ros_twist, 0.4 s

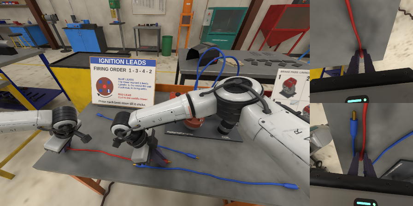R 349 -30 16, -6 -50 -86, 99 -12 0, 15. L 401 421 16, 6 50 -86, -99 11 0, 14. Base. Camera 154 1 505, 76 1 -65, 1 -100 0

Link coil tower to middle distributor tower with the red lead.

right_twist: {linear: {x: -0.001, y: -0.014, z: 0.078}, angular: {x: 0.42, y: -0.05, z: -0.03}}
right_gripper: {position: 0.000}
left_twist: {linear: {x: -0.001, y: -0.015, z: 0.081}, angular: {x: -0.42, y: 0.04, z: 0.01}}
left_gripper: {position: 0.000}
cmd_vel: {linear: {x: 0.000, y: 0.000}, angular: {z: 0.000}}
